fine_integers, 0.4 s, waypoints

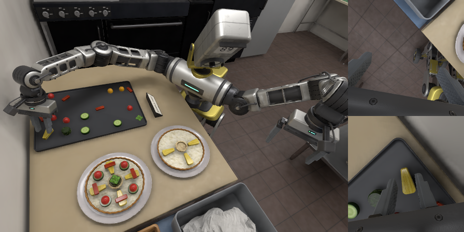R 623 -344 44, 21 12 -97, 48 -88 0, 31. L 292 413 235, 0 0 -100, 0 -100 0, 110. Base. Camera 772 235 675, -61 -27 -74, -54 83 14
62327,-34361,4448,-29589,-7605,-3625,3062,29160,41288,23471,-31404,-21,-27,11000,0,0,0

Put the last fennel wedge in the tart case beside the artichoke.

62151,-34406,2059,-29623,-7769,-3577,2762,29160,41292,23470,-31404,-24,-25,11000,-12,-1,0
